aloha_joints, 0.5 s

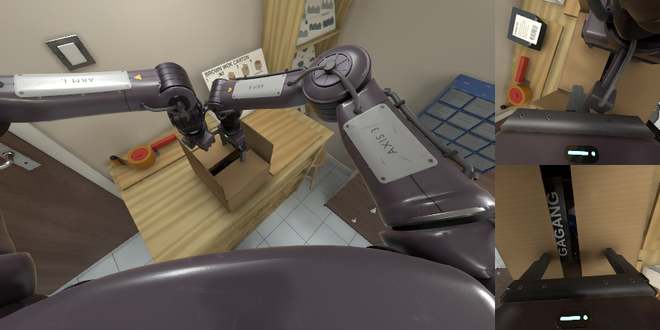R joints 101 -5 -128 60 -60 28 32, 570 7 943, 0 0 -100, 80 60 0, 110. L joints 107 30 -110 103 -73 -8 122, 534 118 1030, 33 5 -94, -60 -76 -25, 0. Torso joints 792. Base. Head -6 56. Camera 126 -7 1490, 55 -6 -83, -10 -99 0
[1.870, 0.526, -1.913, 1.806, -1.273, -0.133, 2.136, 0.00, 1.759, -0.095, -2.236, 1.042, -1.043, 0.487, 0.562, 1.00, 0.792, 0.000, 0.000, 0.000, -0.103, 0.978]

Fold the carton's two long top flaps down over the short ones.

[2.203, 0.637, -2.032, 2.112, -1.230, 0.112, 2.055, 0.00, 1.753, -0.099, -2.240, 1.034, -1.040, 0.487, 0.560, 1.00, 0.791, 0.000, 0.000, 0.000, -0.105, 0.977]
